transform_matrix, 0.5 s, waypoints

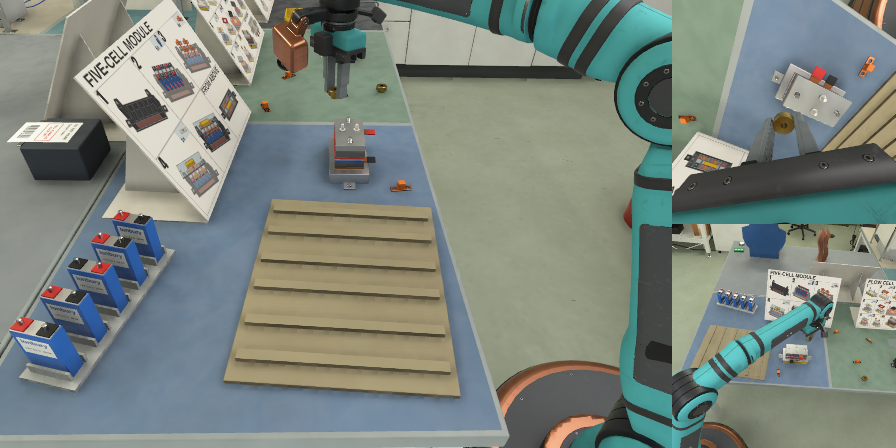R 523 -601 145, 2 1 -100, -53 85 0, 27. Base. Camera 645 271 541, -11 -75 -65, -99 13 2
matrix: -0.847 -0.532 0.017 0.523 -0.532 0.847 0.013 -0.601 -0.022 0.002 -1.000 0.145; gripper: 0.027
base: 0.000 0.000 0.000

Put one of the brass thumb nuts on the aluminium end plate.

matrix: -0.560 -0.829 0.006 0.510 -0.829 0.560 0.017 -0.536 -0.018 0.004 -1.000 0.148; gripper: 0.016
